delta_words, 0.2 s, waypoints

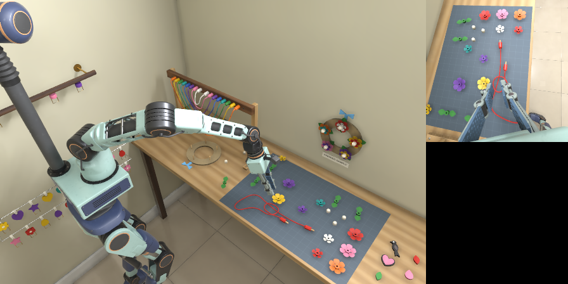R 167 986 850, 32 94 -14, -38 -1 -92, 21. Base. Camera 1123, -5 65 76, 100 7 0

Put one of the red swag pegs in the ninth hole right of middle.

R right 26 down 37 near 39 cw 10 tipright 1 B500500500
